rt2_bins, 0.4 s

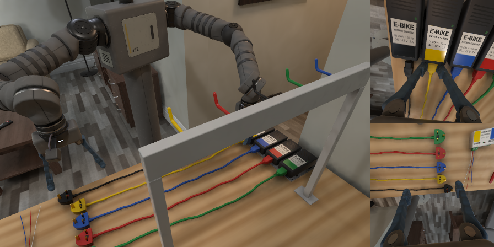R 466 -530 179, 0 0 -100, -21 -98 0, 124. L 645 63 30, 0 -1 -100, 96 -28 0, 24. Camera 995 -589 659, -59 54 -60, 70 71 -5

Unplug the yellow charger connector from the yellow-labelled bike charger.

0 128 128 128 128 128 128 0 125 120 128 128 127 128 254
